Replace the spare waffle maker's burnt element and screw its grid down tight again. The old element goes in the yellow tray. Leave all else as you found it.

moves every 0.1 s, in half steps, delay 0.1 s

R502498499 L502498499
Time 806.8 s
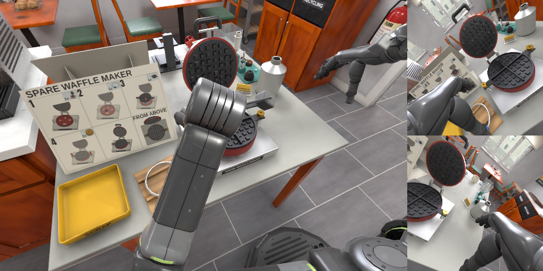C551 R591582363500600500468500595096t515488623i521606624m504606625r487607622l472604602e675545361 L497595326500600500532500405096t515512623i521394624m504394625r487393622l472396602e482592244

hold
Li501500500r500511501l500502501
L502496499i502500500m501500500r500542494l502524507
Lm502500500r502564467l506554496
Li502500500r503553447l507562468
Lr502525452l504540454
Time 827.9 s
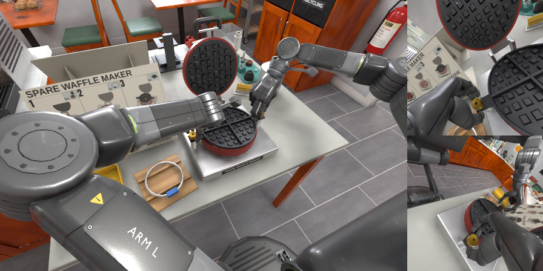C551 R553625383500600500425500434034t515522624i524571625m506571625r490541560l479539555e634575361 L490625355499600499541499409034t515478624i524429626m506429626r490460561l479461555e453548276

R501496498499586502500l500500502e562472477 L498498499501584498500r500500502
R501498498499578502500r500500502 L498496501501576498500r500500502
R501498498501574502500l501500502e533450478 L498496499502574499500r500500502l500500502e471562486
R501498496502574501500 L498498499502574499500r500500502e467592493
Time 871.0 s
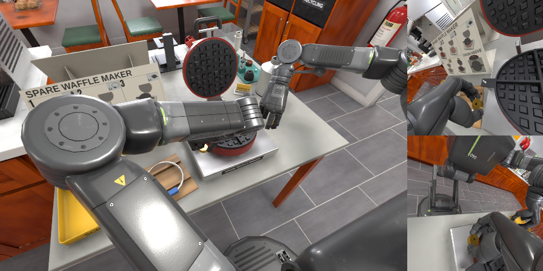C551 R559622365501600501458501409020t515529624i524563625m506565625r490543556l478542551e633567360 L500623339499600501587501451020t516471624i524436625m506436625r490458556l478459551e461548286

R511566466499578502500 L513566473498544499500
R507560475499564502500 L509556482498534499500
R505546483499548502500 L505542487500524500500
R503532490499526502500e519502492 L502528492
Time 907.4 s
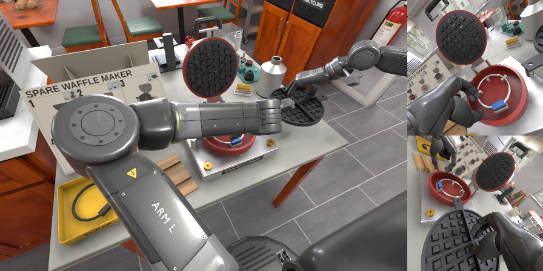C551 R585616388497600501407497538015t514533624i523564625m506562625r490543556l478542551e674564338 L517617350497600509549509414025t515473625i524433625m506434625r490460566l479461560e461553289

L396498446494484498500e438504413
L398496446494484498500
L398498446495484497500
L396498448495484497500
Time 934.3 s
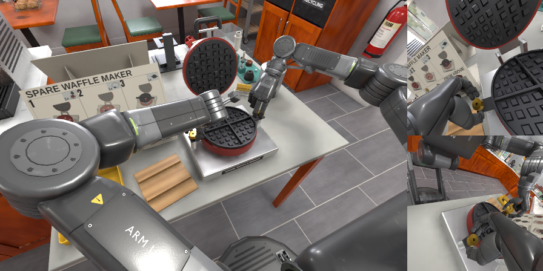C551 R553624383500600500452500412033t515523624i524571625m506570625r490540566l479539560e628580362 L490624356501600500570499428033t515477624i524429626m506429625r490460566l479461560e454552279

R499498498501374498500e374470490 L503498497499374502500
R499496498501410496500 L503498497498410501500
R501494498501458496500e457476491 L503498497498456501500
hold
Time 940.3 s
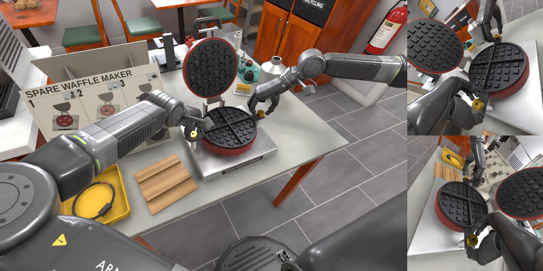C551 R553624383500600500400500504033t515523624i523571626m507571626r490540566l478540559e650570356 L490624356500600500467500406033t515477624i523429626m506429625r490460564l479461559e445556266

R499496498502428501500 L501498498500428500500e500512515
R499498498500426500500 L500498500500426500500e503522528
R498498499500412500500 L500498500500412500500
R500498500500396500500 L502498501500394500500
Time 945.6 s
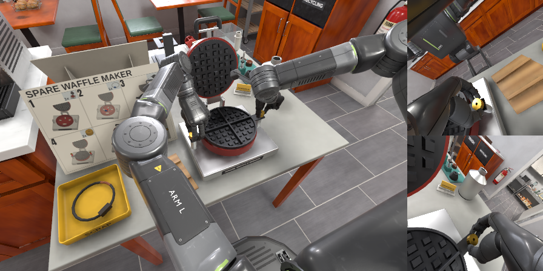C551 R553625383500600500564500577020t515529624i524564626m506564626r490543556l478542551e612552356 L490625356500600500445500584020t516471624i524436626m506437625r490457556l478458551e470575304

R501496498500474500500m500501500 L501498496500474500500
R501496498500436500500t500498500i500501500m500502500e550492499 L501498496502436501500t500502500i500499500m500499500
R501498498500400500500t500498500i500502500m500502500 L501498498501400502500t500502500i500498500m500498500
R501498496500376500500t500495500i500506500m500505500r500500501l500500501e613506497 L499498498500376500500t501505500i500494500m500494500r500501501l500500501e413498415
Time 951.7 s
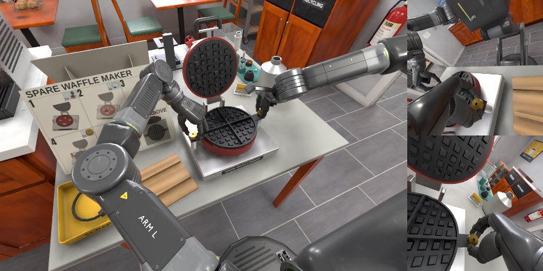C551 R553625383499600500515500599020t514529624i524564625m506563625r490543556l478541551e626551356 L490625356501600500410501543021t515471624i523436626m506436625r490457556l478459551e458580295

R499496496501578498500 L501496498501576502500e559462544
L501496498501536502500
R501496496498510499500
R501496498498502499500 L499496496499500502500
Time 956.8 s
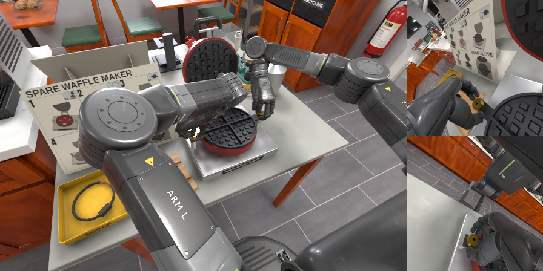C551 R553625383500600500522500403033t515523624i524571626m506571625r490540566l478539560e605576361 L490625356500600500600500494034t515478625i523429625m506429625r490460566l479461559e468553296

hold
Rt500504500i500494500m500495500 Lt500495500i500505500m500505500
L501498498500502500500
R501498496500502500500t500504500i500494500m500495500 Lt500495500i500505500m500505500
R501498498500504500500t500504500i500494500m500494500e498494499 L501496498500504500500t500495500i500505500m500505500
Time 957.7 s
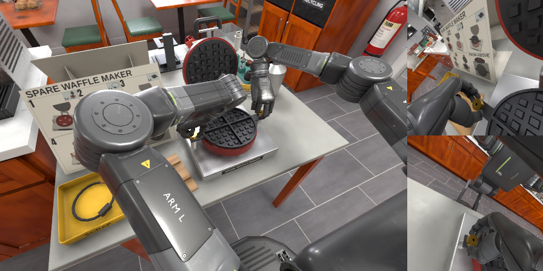C551 R553625383500600500512500401023t515526624i524564626m507563626r490540566l478539560e606575362 L490625356500600500599500483023t515474625i524435626m506436626r490460566l479461559e467553295

R502500499500624500500t502519495i498490497m499493496 L501498496500624500500t501482494i499508497m500508496l501500497
R502498499499630502500r500500497e628496494 L501496496502628501500t501483495r500500497e425512408
R502498499499624502500i498490497m500492497r500500497l501500498 L501496498502622501500t501483495i499509497m500509497r500500497l501499498
R502498499499616502500r500500497l501500498e611482478 L501496498502614499500l501500498e444520421
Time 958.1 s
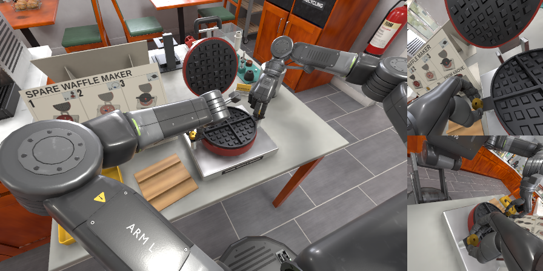C551 R553625383501600501437501422020t514528624i524563626m506563625r490540563l479539557e626576362 L490625355500600499555499417020t516470624i524436625m506436625r490460563l479461556e454553281

R502498499499604502500l500500498 L501496498502602499500i498510497r500500497l500500498
R502498499501592502500r500500497l500500498 L501496498502588499500r500500497l500500498e474518458
R502498499501582502500 L501496498501580498500
R502498499501578502500r500501497l500501498e537458479 L501496498500576500500r500499497l500499498
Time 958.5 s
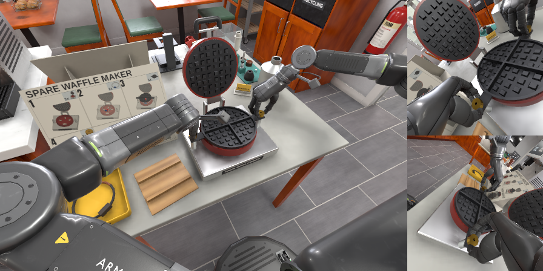C551 R553625383501600500402501479020t514528624i524563626m506563625r490540560l479539554e644571358 L490625355500600500491500400020t516470624i524436625m506436625r490460559l479460554e445557268

R502498499499576502500e520442478 L501496498502574501500e483552495
R503498497500574500500 L502496499502574501500e484574506
R503498497500572500500t503517495r499501499l500501498 L501496498501574498500r499499499l500499499e488590515
R503498497502572501500e492460490 L501496498501574498500
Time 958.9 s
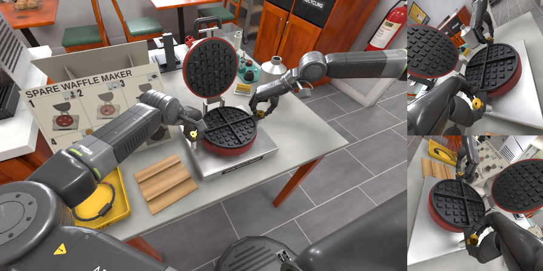C551 R553625383500600500405500530020t514528624i524563626m506564625r490541557l479540552e649561354 L490625356500600500444500417020t516471624i524436625m506436625r491459557l479460552e442567266

R503498497502574501500e489492501 L501496498500574500500
R503498497502576501500r500501499l500501499 L502496499500576500500t500484495r500498499l500499499
R503498497500578500500 L502496499500578500500
R501498496501590498500 L501496498502590501500
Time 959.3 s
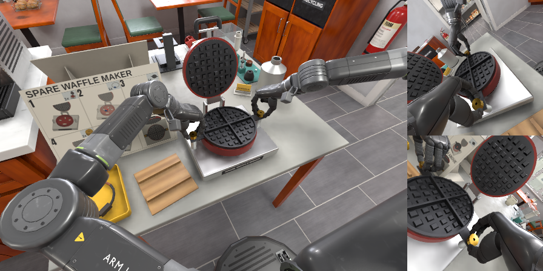C551 R553625383500600500431500572020t515529624i524563626m506564625r490542556l478542551e648557353 L490625356501600499411500455020t516471624i524436625m506436625r490458556l478458551e443577273

R501498496501604498500 L501498498502604501500
R501498496501618498500e393476515 L501498498500618500500
R501498498500626500500 L502498499500626500500e587496602
R501498498501626498500 L502496499499624502500
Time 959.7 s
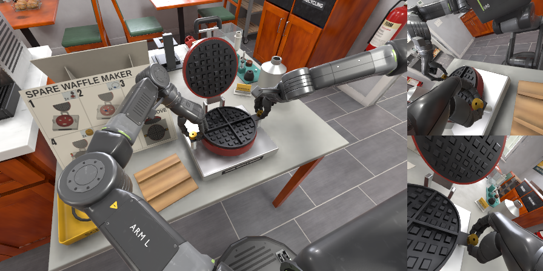C551 R553625383500600499495501600020t515529624i524563626m506564625r490542556l478542550e634553356 L490625356501600500403501525020t516471624i524436625m506436625r490457556l478458551e452581288

R501498496501620498500 L503496497501618502500e589474579
R501498496501592498500 L501496496499590502500e570466556
R501496496501550498500 L501496498499550502500
hold
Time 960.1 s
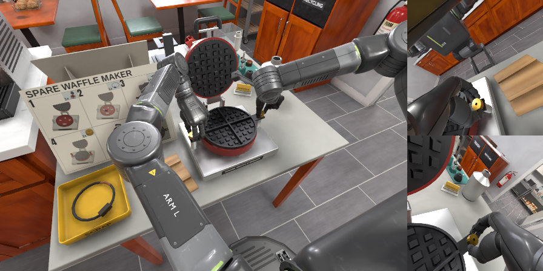C551 R553625383500600500562500579020t515529624i524563626m506564625r490542556l478542550e614552357 L490625356502600500443501582020t516471624i524436625m506437625r490457556l478458551e468577303

hold
hold
R501498496500498500500t501508498i499494498m500496498 Lt500491498i499504499m500504498
R501498496500496500500t499500500i500499500m500499500 L501496496499496502500t500501500i500501500m500501500
R501498496500488500500t500499500i500501500m500501500 L501496496499488502500i500499500m500499500
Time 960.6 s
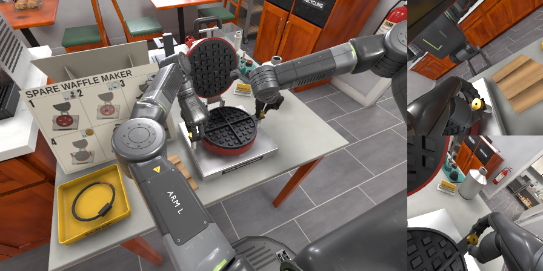C551 R553625383500600500564500577020t515529624i524564626m506564625r490542556l478542550e612552357 L490625356501600500445501584020t516471624i524436625m506436625r490457556l478458551e469576304

R501498496500474500500t500498500i500501500m500502500 L501496498500474500500t500501500i500498500m500498500
R501498498500438500500t500498500i500502500m500502500e548492498 L501498498502436501500t500501500i500498500m500498500e459502468
R501498498500400500500t500497500i499502500m500503500 L501498498502398501500t500502500i500497500m500497500
R501496498500378500500t500496500i499506499m500506500r500500503l500498503e611504496 L499498496500378500500t500505500i500495500m500495500r500501504l500502503e413498415
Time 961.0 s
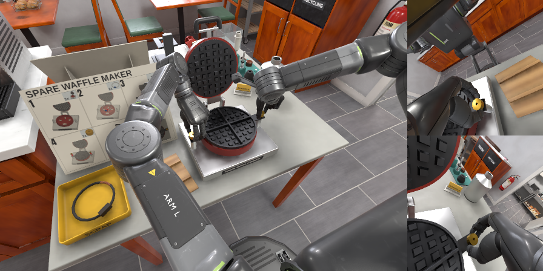C551 R553625383500600500547500588024t515526624i524566626m506566626r490542556l478542550e616552357 L490625356500600500429500571025t516473625i524434626m506434626r490457556l478458551e466576301

R501496496500372500500i500505499m500505500r500499504l500499503 L499498496501372498500t500504500i500496500l500501503
R502496499499380502500r500498508l501498506e611526488 L501496496501380498500r500502507l501502506e426488404
R504498499499386502500i500501500m500500499r500499506l501499503e591524485 L501498496501386498500t499500500r500500504l501501503
R502498501501398502500m500499500l501498503e568518485 L502498499501398498500r500499503
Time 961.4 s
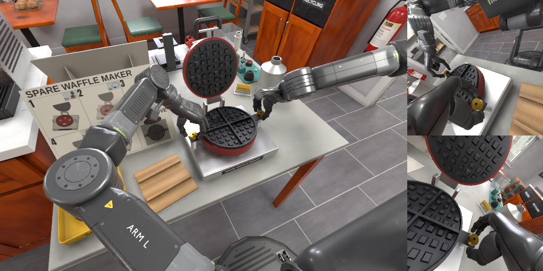C551 R553625382501600499466501594033t515523624i524571625m506571626r490541560l478540554e638554355 L490625356499600500400499496033t516478625i524429626m506430626r490458560l478459554e449575284

R502498501501412502500i500499500r500500502l501499503 L502498499502412499500r500500502l500500502
R501496502499422502500r500500502l500500503 L501498498502422499500
R501496502499426502500l500500502e520526501 L501496498502424501500e492452461
R502498501499426502500l500500501e506514502 L501496498500426500500r500501501l500500502e503434472
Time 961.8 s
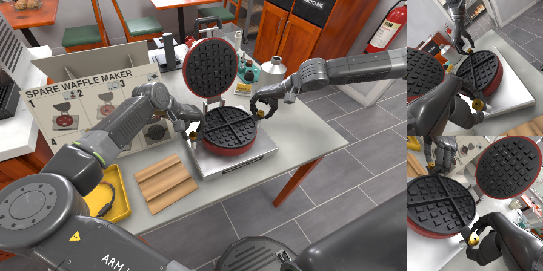C551 R554625382501600500417501556033t515522624i524571625m506571626r490540565l479539558e649558353 L490625356500600500422500437033t515477625i524429626m506429626r490459564l478460557e443570270

R502498499499426502500l500500501e501540513 L503496497500426500500r500501501
R502498499500426500500 L503500497501426498500r500501501
R500498500500426500500 L502498499500428500500r500500501l501501501e515456500
R500496500500426500500 L502496499500428500500r500500501e508488510
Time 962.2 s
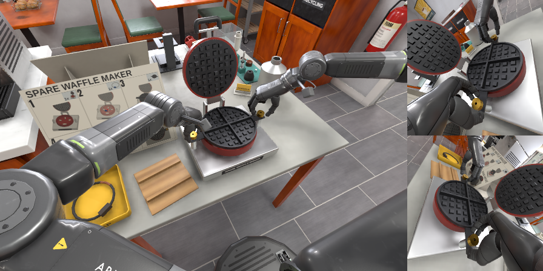C551 R554625382500600500400500509033t515522624i524571625m506570626r490540566l478539559e649565355 L490625355500600500462500407033t515477625i524429626m506429626r490460565l478460559e444557266

R499498498500426500500 L501496498500426500500e501516519
R501502498500420500500 L501500498500420500500
R500500500500406500500 L500498500500406500500
R500498500500392500500e399520523 L502496501500390500500
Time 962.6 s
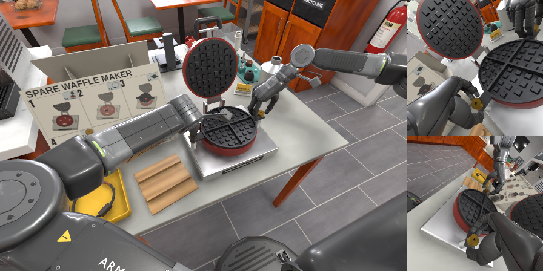C551 R554625383500600500409500459033t515522624i524571625m506570626r490540566l478539560e642572359 L490625355500600499512499401033t515477625i524429626m506429626r490460566l479461560e446557270

R501498498500380500500 L502496501499378502500
R499496498500374500500 L500496500499372502500
R501498498501372498500e366502500 L501498498499372502500e579494593
R499498498501378498500 L501498498499380502500
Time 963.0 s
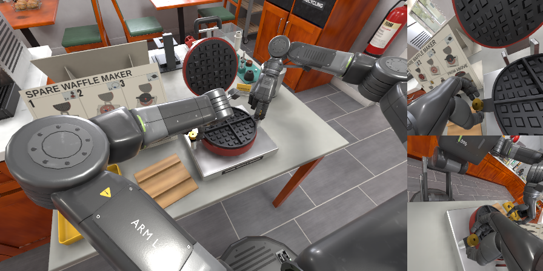C551 R554625383499600500465500407033t515522624i524571625m506570626r490540566l478539560e620576363 L490625356501600500579499438033t515477625i524429626m506429626r490460566l479461560e457553285

R501496498502420499500 L503498497498420501500
R501496496503466497500 L503498495498464499500
R502496499503494497500
hold
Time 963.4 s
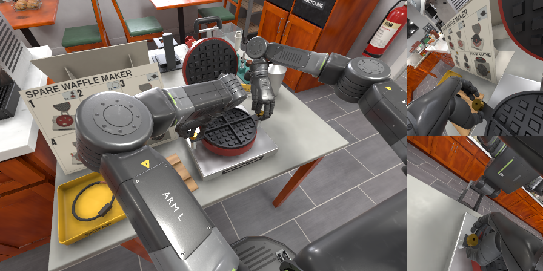C551 R553625383499600500521500402033t515522624i524571625m506570626r490540566l478539560e606576362 L490625356500600500600500491033t515477625i524429626m506429626r490460566l479461560e467554295

hold
hold
Rt500504500i500495500m500494500 Lt500494500i500506500m500506500
L501498498500502500500
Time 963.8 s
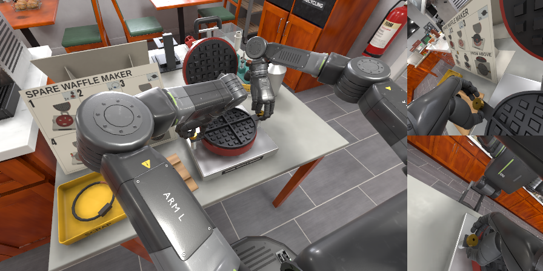C551 R553625383500600500521500402033t515522624i524571625m506570626r490540566l478539560e605575361 L490625356500600500600500491033t515477625i524429626m506429626r490460566l479461560e467554295

R501498496500502500500t500504500i500495500m500494500 Li500506500
R501498498500504500500t500504500i500495500m500494499 L501498498500504500500t500495500i500506500m500506500
R502498499500508500500t500499500i500495500m500499499 L501498498500508500500t500495499i499503499m500503499
R502498499502520501500t499500500i500499500m500499499 L501498498500520500500t501487496i499506498m500506497r500500498l500500498
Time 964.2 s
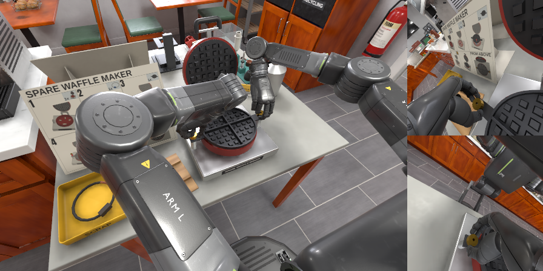C551 R553625383500600500520500402024t515526624i524565625m506564626r490540566l478539560e605575361 L490625356500600500599500490023t515473625i524434626m506435626r490460566l479461560e466554295

R502500499502558501500t500508498i499497499m500495498r500500499l501500499e548500506 L501498498500558500500t502479493i498510496m500509495r500500497e469492467
R502500499502600501500t501517496i498493498m500491497r500500497l501500497 L500498500500598500500t501481494i499509497m500508496l501500497
R502498499499624502500t502521494i498490497m499488496e619496502 L501496498500622500500t501486496i499507498m500506498r500500497l501499497e425504416
R502496499499628502500r500500497 L501496498502626499500t502484495i499507498r500500497
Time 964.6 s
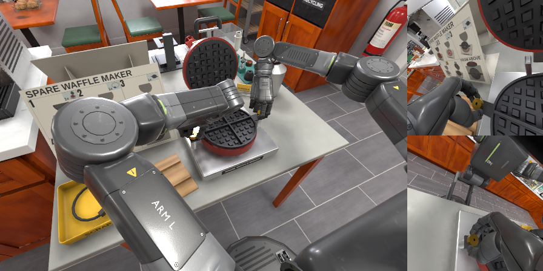C551 R553625383501600501484501401021t514528624i524564625m506564625r490540565l479539559e614576362 L490625356500600499589499455021t515471624i524436625m506436625r490460563l479461558e461553289

R502496499499622502500t504520494i499490497m499488496r500500497l501500497 L501496498502620499500t502482494i499509497m500507497l500500497e432522412
R501496498501616502500 L501498498502614501500t502481494i499510497m500508497r500500497l500500498e450518425
R502496499501602502500m500488495r500500497 L501496498502602501500t502480493m500509496l500500498
R502496499501592502500r500500497l500500498e566470476 L502496499501590498500i498511497r500499497l500499498
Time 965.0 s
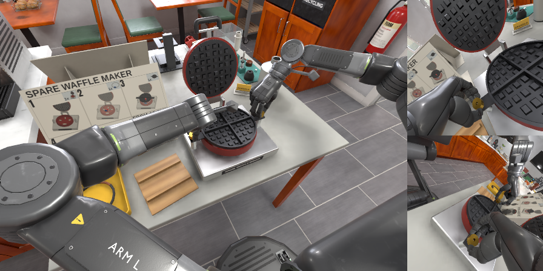C551 R553625383501600501416501445019t514528624i524562625m506563625r490540561l479539555e638573360 L490625355500600499528499404020t515470624i524435625m506436625r490460560l479461555e447556272

R502496499499584502500 L502496499501582498500l500499498
R502496499501578502500e533446478 L502496499501578498500
R503496497501576502500r500501498l500501498 L502496501502576501500t502481494r499499498l500499498e486548498
R503496497501574502500 L502496499502574501500t502486496i499509498m500507498
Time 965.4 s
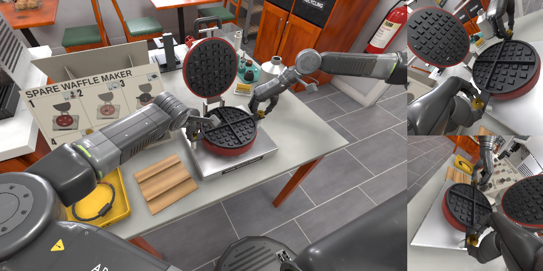C551 R553625383501600500400501501019t515528624i524562625m506563625r490540559l479539553e648566356 L489625356500600499470499405020t515470624i524435625m506436625r491459558l479460552e443562266

R503496497500572500500e491432481 L502496499502574501500t501487496i499508498m500505498r499499499l500499499
R503496497500572500500r499501499l500501499e484454490 L502496499500574500500r500498499
R503496497500572500500e485486500 L503496497500574500500
R503496497502572501500e484518512 L503496497500572500500
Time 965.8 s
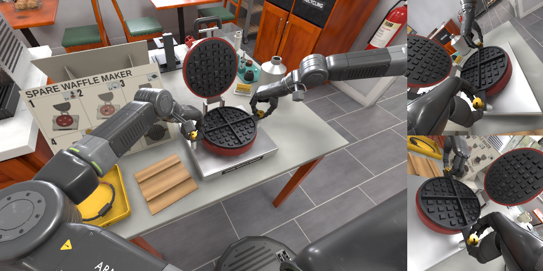C551 R553625383500600500412500548019t515529624i524563625m506563625r490541557l479540551e648555352 L489625356500600500428500430021t516471624i524435626m506436625r490458556l478458551e442571269

R501496496502576499500r500502499l500501500e473518518 L503496497500576500500
R501496496502590499500 L502496499500588500500
R501496496500604500500e419478516 L502498499500604500500
R501496496500616500500 L501496496500616500500
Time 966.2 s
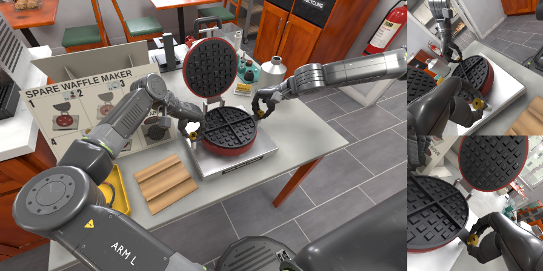C551 R553625383500600500449500586019t515529624i524563625m506563625r490543556l478542551e643557355 L489625356500600500403500477021t516471624i524434626m506436625r490457556l478458551e446576279

R501496498502624499500e381478512 L501496496500624500500t498485496i498510497m500506498
R501496496502618499500 L502498499499618502500t497483495i498510497m500507498
R501496496501606498500e398498504 L502498499499606502500t497481494i498511496m500508497e584492574
R501496496501592498500 L501498496501590502500t495481493e569476553
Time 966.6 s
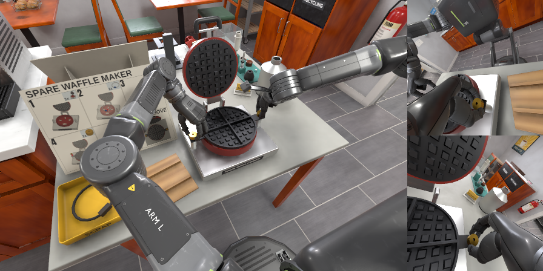C551 R553625383499600500525500597019t513529624i525562625m506563625r490543556l478542551e623553357 L490625356501600500415501553019t519470624i524435625m506437625r490457556l478458551e461579297

R501496496501558498500 L499496496499558502500t493481493i499512496
R502496494501526498500 L499496496499526502500t491481493
Rt509519494m499486494 Lt490482494
hold
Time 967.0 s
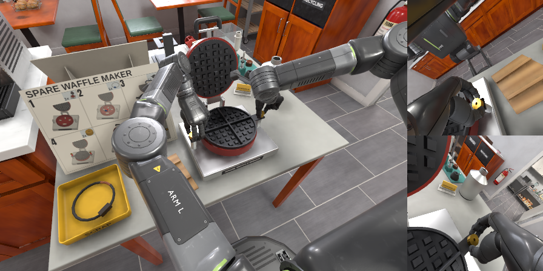C551 R553625383500600500564500577018t510529624i525562625m506564626r490543556l478542551e612553357 L490625356501600499445501583018t521469624i524436625m505436625r490457556l478458551e470576304

Lt490483494i498510497m501509497
Rt505510498i498495498m500493497 Lt494491498i499505499m501504499
R501496496500498500500t499500500i500499500m501500500 Lt501500500i500499500m499500500
Rt499499500i500501500m501501500 Lt500501500m499499500
Rt500498500i500501500m500501500 L502498499502498501500t500501500i500498500m500499500
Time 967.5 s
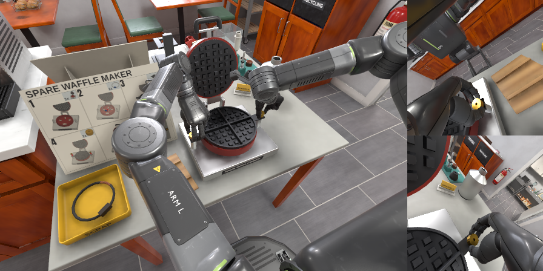C551 R553625383500600501564499577021t510528624i525563626m506565626r490543556l478542551e612553357 L490625356500600500445501584021t522470624i524435625m505435625r490457556l478458551e470576304

R501496496500494500500t500498500i499502500m500502500 L502498499500494500500t499502500i500498500m500498500
R501498498500488500500t500497500i499502500m500502500 L501498498500490500500t499502500i500497500m500497500
R502498499500462500500t502495500i499506499m500506499r500498504l500499503 L501498498500464500500t499504500i500496500m500496500
R502498499498422499500t504496500i499506499m500504499r500499503 L499498498499424502500i500497500e449502458
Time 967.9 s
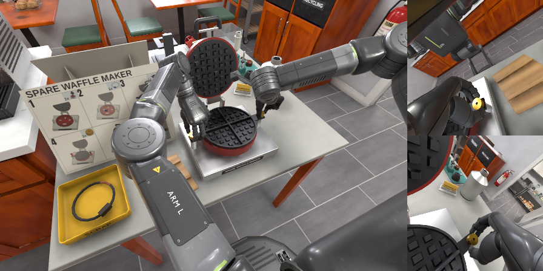C551 R553625383501600501559499581026t510526624i525566626m506568626r490543556l478542551e612553357 L490625356500600500441500580026t521473624i524432625m505433625r490457556l478458551e469576304

R502496499498392499500i499505500r500498507l501498506e596500498 L499498498499390502500t497503500i500499500r500502504l500501503
R501496498500380500500i499501500l500499503 L499496496500378500500t496502500m501499500
R501498498499378502500t502500500r500500504l500500503e615518489 L501496496502378499500t496501500m501499500r500502507l501502506e416494403
R502498499499380502500t501500501i500499500r500500502l500500502 L501498496502380499500t497501500i499500500
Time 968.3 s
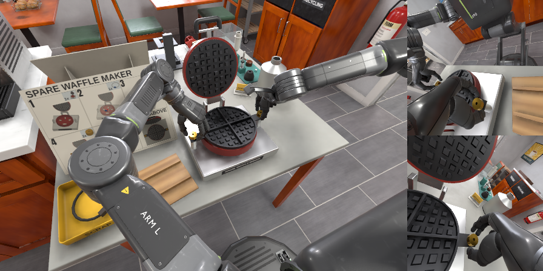C551 R553625383501600500492500600034t514523624i524571625m506571625r490541563l478540556e629553357 L490625356499600499402499521031t518476624i524430625m505430625r490459559l478459554e456576292

R502496499501388502500r500500502e588518482 L501496498502388499500t498501500l500500503e444478413
R502496499501402502500 L501496498501402498500i500499500r500500502l500500502
R502496501501416502500r500500502l501500501 L501496498502414499500r500500502l500500502
R502500501499422502500r500499501 L501498496502422499500t499500500r500500502l501501502e484464452
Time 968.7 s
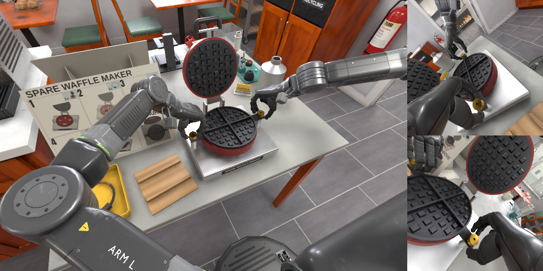C551 R553625382501600500428500569033t515523625i524571625m506571625r490541565l478540558e646557354 L490625356499600499413499451033t516477624i524430625m506429625r490459564l478460558e445572275

R500498500499424502500 L501498496502424499500r500500502e494446461
R500496500499424502500l500499501e512560511 L501496496500426500500
R500498500500424500500e501584519 L503498497500426500500e516430488
R504500501500426500500e488592522 L502498499500426500500
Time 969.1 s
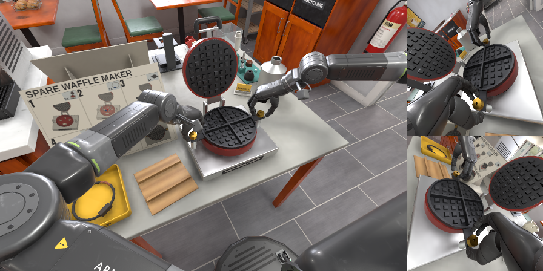C551 R553625382500600500403500524033t515523625i524571625m506571625r490540566l479539559e650564354 L489625355500600499449499414033t515477624i524429625m506429625r490459566l479461559e443563267

R502498501500428500500e476580521 L502496499500428500500e517454505
R502498499500428500500 L503496497500428500500e507496512
R499500498500438500500 L501498498502438501500e498524516
R499496498502464501500 L498496499502462501500
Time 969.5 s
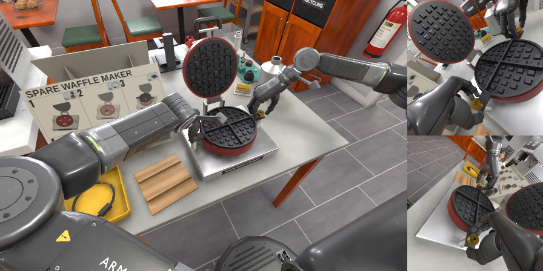C551 R554625383500600500403500476033t515523625i524571625m506571625r490540566l479539560e647580358 L490625355500600499495499400033t515477624i524429625m506429625r490459566l479461559e446554268

R499498498500486500500
R502498499500498500500 L502496499
hold
R501498498
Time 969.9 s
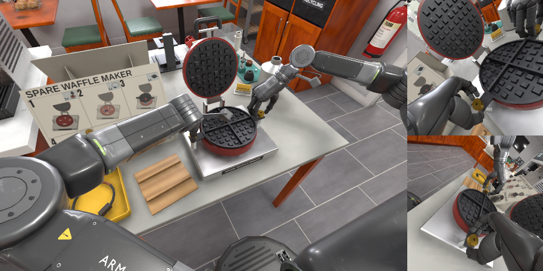C551 R553625383500600500406500465033t515523625i524571625m506571625r490540566l479539560e643581359 L490625356500600500506500400033t515477624i524429625m506429625r490459566l479461559e446556269

hold
Rt500506500i500496500m500496500 Lt500496500i500504500m500505500
Ri500495500m500495500 Lt500495500
Rt500506500i500495500m500495500 Li500505500m500505500
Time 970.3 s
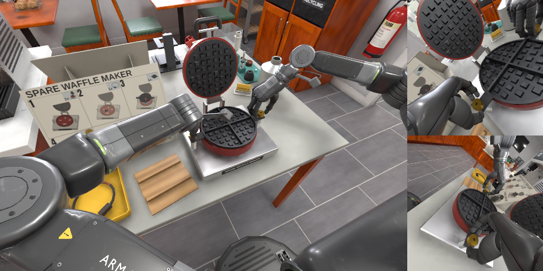C551 R553625383500600500406500465029t515525625i524569625m506570625r490540566l479539560e643581359 L490625356500600500505500400029t515475624i524431625m506432626r490459566l479461559e446556269

Rt500501500i500495500m500495500 Lt500496500i500505500m500505500
Ri500495500m500495500 Lt500501500i500505500m500505500
Ri500497500m500499500 Li500505500m500501500
Rt501512497i499497499m500497498l500500499 Lt500496499i499501500m500503499
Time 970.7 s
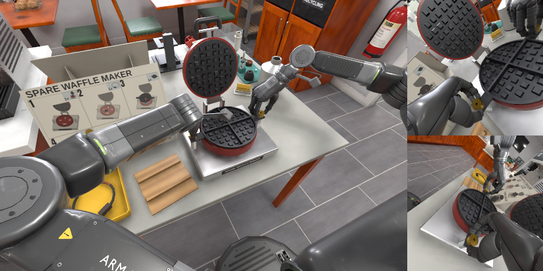C551 R553625383500600500406500465023t514526625i524564626m506565626r490540566l479539560e643581359 L490625356500600500505500400023t515473625i524436626m506436626r490459566l479461559e446556269

R502498499t502523493i498493497m500493496r500500497l501500498 Lt501484496i498506498m500507496r500500498l500500498
Rt504532488i498488495m499488494l501500497 Lt502474492i498511496m500512494r500500497l500500497
Rt503529489i498487495m499487495r500500497 Lt502480494i499510497m500510496l501500497
R501496498500512500500i498486496r500500497l501501497 L501498498500510500500m500510496r500500497l501499497
